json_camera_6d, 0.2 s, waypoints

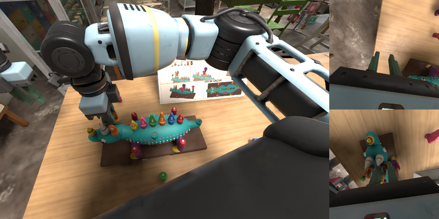R -159 23 387, 0 60 80, -16 -79 59, 18. L -420 -29 416, -1 60 80, 98 -16 14, 27. Base. Camera 473, 0 -60 -80
{"right": {"position": [-0.159, 0.023, 0.387], "rotation": [-0.987, 0.133, -0.095, -0.163, -0.787, 0.595], "gripper": 0.018}, "left": {"position": [-0.420, -0.029, 0.416], "rotation": [-0.210, -0.781, 0.589, 0.978, -0.159, 0.137], "gripper": 0.027}, "base": [0.000, 0.000, 0.000]}

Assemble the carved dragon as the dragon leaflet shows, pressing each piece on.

{"right": {"position": [-0.159, 0.023, 0.387], "rotation": [-0.986, 0.134, -0.094, -0.164, -0.787, 0.595], "gripper": 0.018}, "left": {"position": [-0.394, -0.040, 0.429], "rotation": [0.117, -0.796, 0.594, 0.993, 0.115, -0.040], "gripper": 0.027}, "base": [0.000, 0.000, 0.000]}
